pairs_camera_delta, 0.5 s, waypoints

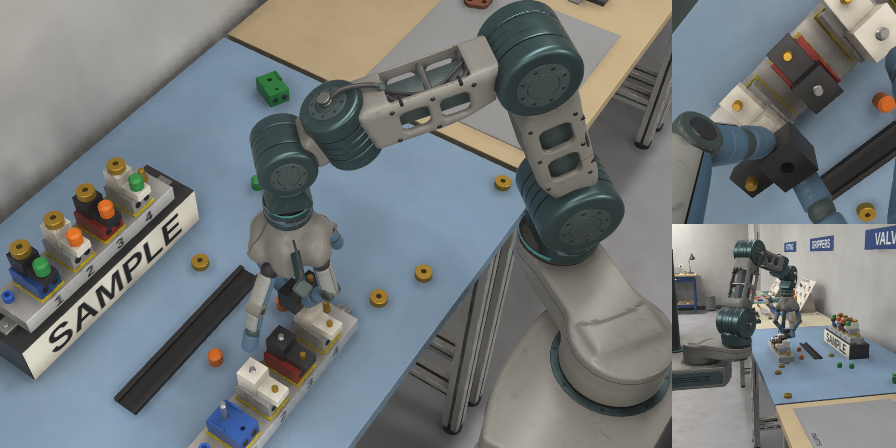R -55 88 1248, 1 63 77, -83 -43 36, 24, tips 0 -22 156, 98 0 155, 0 22 156, -98 0 155. Base. Camera 1149, 0 -64 -77

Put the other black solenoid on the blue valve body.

position x=-49 y=+61 z=-61 rotation rx=+0.2 ry=+34.9 rz=+43.0 grip=-15 thumb thumb_x=+0 thumb_y=+13 thumb_z=-6 index index_x=+0 index_y=+0 index_z=+0 middle middle_x=+0 middle_y=-19 middle_z=-10 ring ring_x=+0 ring_y=+0 ring_z=+0 | base forward=+0 left=+0 turn_left=+0.0
